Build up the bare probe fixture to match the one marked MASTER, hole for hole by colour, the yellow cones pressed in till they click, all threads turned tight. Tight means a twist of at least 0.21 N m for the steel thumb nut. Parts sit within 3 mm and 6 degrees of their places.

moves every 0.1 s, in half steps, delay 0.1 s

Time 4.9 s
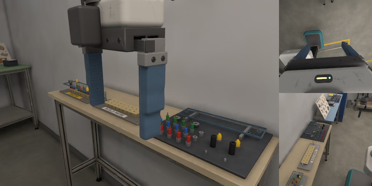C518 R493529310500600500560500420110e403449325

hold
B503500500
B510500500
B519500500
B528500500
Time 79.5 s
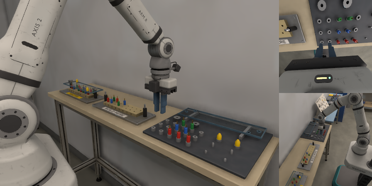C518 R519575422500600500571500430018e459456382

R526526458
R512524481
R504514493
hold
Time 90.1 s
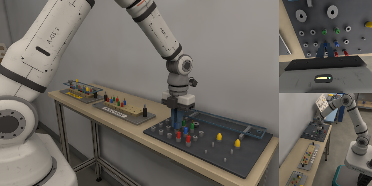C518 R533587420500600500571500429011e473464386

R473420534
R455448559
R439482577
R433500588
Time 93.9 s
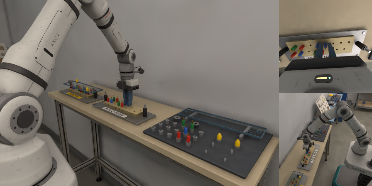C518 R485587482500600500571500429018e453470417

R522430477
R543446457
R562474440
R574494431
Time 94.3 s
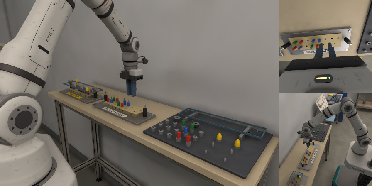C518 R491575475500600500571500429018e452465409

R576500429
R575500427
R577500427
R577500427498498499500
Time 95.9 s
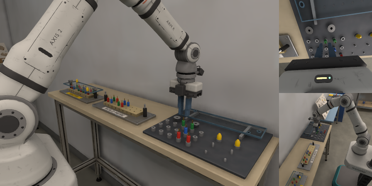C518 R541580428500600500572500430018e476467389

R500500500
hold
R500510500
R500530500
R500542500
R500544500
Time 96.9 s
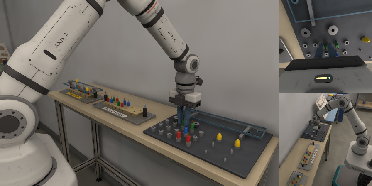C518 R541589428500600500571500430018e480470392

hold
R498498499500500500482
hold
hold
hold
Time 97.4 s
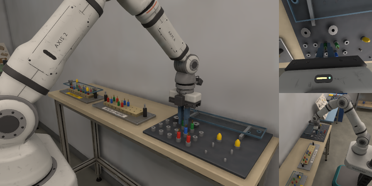C518 R541589428500600500571500430011e480470392

R500484500
R501458498
R493432504
R481416515
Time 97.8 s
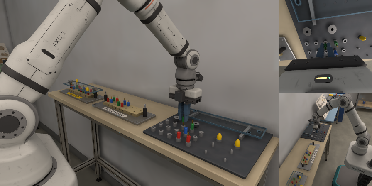C518 R541583428500600500571500430011e478469390

R458430533
R434464551500500500500
R420490563
R414500568
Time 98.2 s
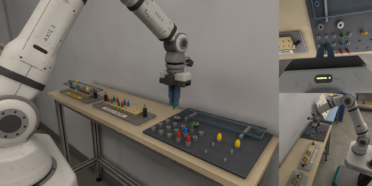C518 R530572436500600500571500430011e468462389

R414500568
R415500566
R417500566
R416500568
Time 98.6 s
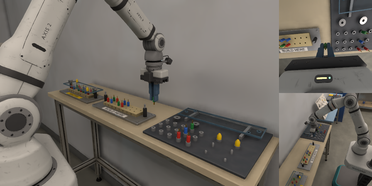C518 R512572451500600499571499430011e459460394

R414500568
R415500566
R417506565502500501500
R419516565
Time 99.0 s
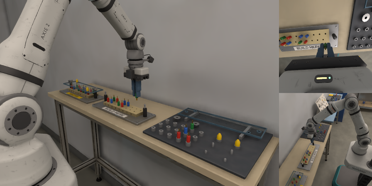C518 R494572465500600499571499430011e452460400

R439532550
R466548527
R489548507
R499528502
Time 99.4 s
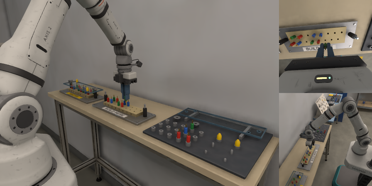C518 R483580474500600500571500430011e449463408

R500510500
hold
hold
hold
R500508500
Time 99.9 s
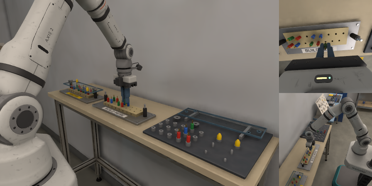C518 R483583474500600500571500430011e450465410

R502518501
R502522501
R500520500
R498520499
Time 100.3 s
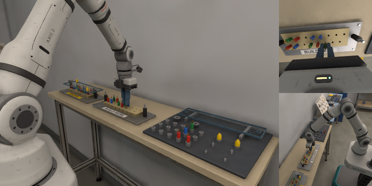C518 R483586474500600500571500430011e450466411

R500520500
R500512500
hold
hold
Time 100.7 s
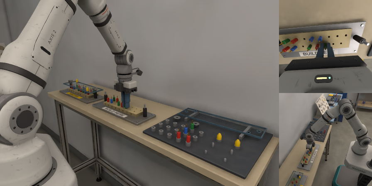C518 R483589474500600500571500430011e451467413

R500504500500500500510
R500504500500500500507
hold
hold
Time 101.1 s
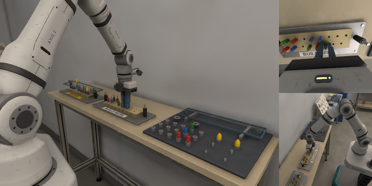C518 R483589474500600500571500430020e451467413

R501484498
R501454498
R510436488
R526432470
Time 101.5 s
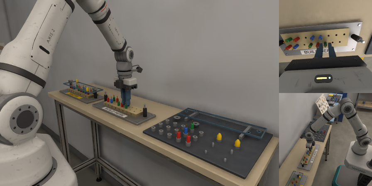C518 R483583474500600500571500430018e450466411

R547448450
R563476431
R572496422
R575500419
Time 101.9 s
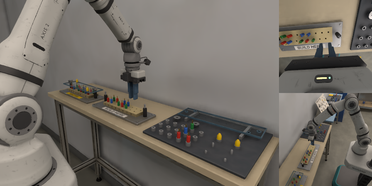C518 R494575462500600500571500430018e451460401

R575500419
R575498419498502499500
R575500419
R575500419
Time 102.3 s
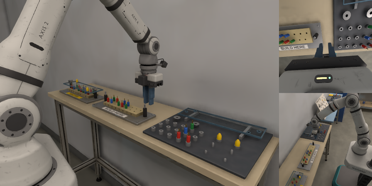C518 R511575444500600500571500429018e457459393

R575500419
R575498419
R575500419
R575500419
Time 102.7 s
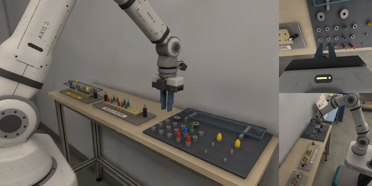C518 R527575427500600500571501429018e464459386

R565508430
R547522450
R528526471
R512520489
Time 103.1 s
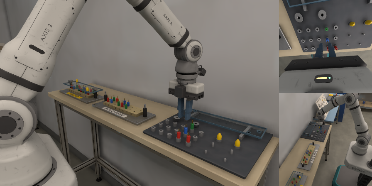C518 R539578413500600500571501429018e471462381

R503508497
hold
hold
R499520502
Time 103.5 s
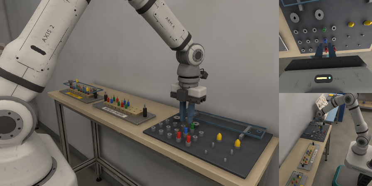C518 R540579412500600500571500429018e473463382

R499540502
R499548502
R502540501
R500524500
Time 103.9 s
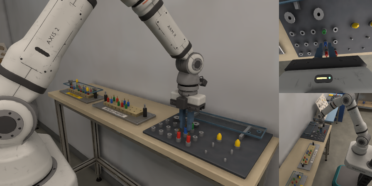C518 R540587413500600500571500429018e477465383

hold
hold
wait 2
R500500500500500500482
hold
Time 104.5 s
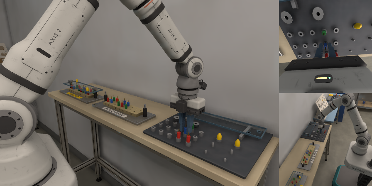C518 R540589413500600500571500429018e478467384

hold
hold
hold
hold
R500494500
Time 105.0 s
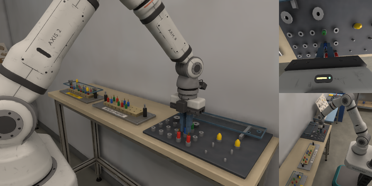C518 R540589413500600500571500429011e478467384

R500470500
R498442501
R486422512
R472420529
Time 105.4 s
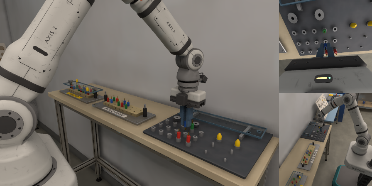C518 R540581413500600500571500429011e475464383

R451448552
R432480571
R425498580
R425500581
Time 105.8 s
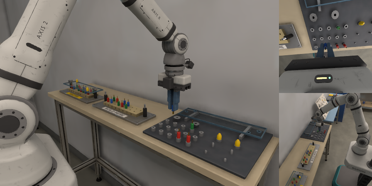C518 R528572426500600500571499429011e465459384

R425502580
R425500580
R425500580
R425500580
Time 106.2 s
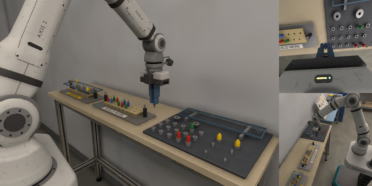C518 R512572443500600499571499429011e458458390

R425500581
R425502581
R428510578
R434520572501498502500
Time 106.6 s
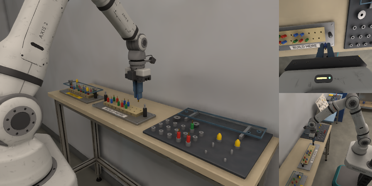C518 R496572460500600499571499429011e452459397

R456538547
R481552521
R496542505
R500520500
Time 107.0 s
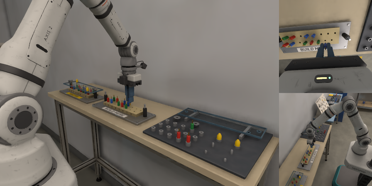C518 R488581469499600499571500430011e451463406

hold
hold
R500500500
hold
hold
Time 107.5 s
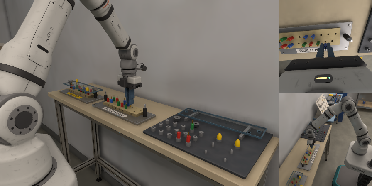C518 R488582469499600500571500430011e452464407

R500508500
R498516499
R498520501
R499520502
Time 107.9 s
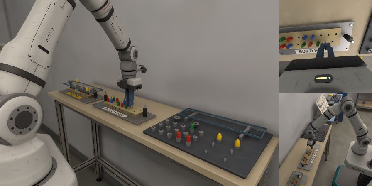C518 R488585469499600500571500430011e452464408

R500522500
R500522500
R500512500
hold
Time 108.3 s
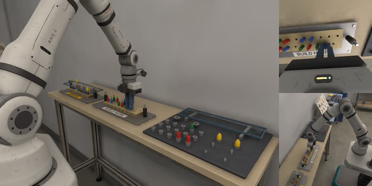C518 R488589469499600500571500430011e453466410

hold
R500502500498500499510
R500502500498500499507
R500502500500500500500
hold
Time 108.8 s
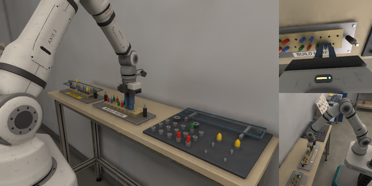C518 R488589469500600499571500430021e454467411

R501484498
R500458500
R505438489
R517432472
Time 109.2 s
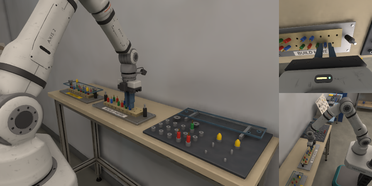C518 R488585469500600499571500430018e452465408

R534446450
R549474429
R557494417
R560500414
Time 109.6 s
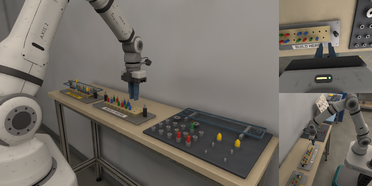C518 R494575459500600500571500430018e452459398

R561500412
R561500412
R560498414499500498500
R560498414
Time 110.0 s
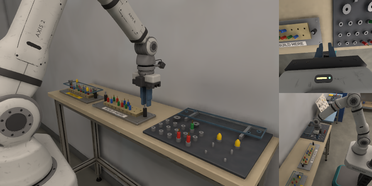C518 R508575440499600500571501430018e456457390

R560500414
R560500414
R560498414
R560498414
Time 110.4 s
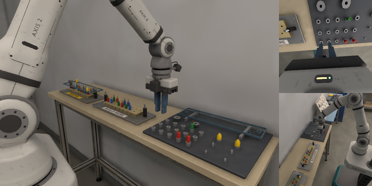C518 R520575422500600500571500430018e460456382

R550508425
R537522449
R521528473
R507520490
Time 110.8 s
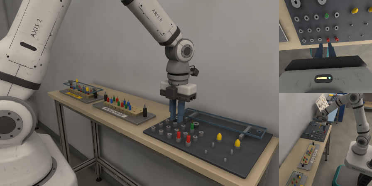C518 R531577406500600500571500430018e465458377

R501508498
hold
hold
R500500500
